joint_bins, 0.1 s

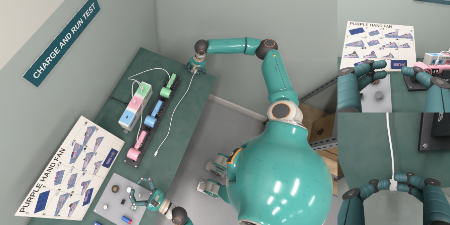R joints 68 84 -53 89 90 -81 20, 502 -444 38, 0 0 -100, 100 3 0, 8, tips 0 -15 129, 12 8 130, -12 12 130. L joints 7 39 -7 133 -26 -32 148, 505 276 128, 100 -9 0, -9 -100 0, 27, tips 0 23 130, 12 -21 131, -12 -22 131. Torso joints 427. Base. Camera 381 189 1012, 15 -31 -94, -90 -44 1

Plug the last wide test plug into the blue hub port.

128 128 128 128 128 128 128 0 128 128 128 128 128 128 128 128 128 128 128 128 128 128 128 128 68 128 133 132 128 123 132 128 123 132 128 128 128 128
